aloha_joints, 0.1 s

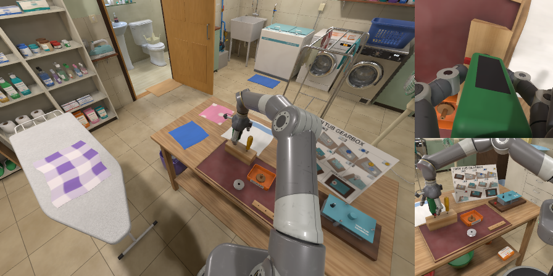R joints 6 60 29 62 -48 75 21, 762 102 938, 0 0 -100, 94 -35 0, 41, tips 0 -34 175, 30 109 169, 0 30 177, -30 107 170. Torso joints 808. Base. Camera 20 169 1679, 69 11 -72, 16 -99 0
[0.108, 1.051, 0.499, 1.082, -0.845, 1.313, 0.370, 0.27, 0.000, -0.034, 0.175, 0.030, 0.109, 0.169, 0.000, 0.030, 0.177, -0.030, 0.107, 0.170, 0.808, 0.000, 0.000, 0.000]

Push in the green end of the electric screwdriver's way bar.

[0.102, 1.051, 0.494, 1.075, -0.841, 1.318, 0.391, 0.31, 0.000, -0.038, 0.175, 0.030, 0.111, 0.167, 0.000, 0.034, 0.177, -0.030, 0.109, 0.168, 0.808, 0.000, 0.000, 0.000]
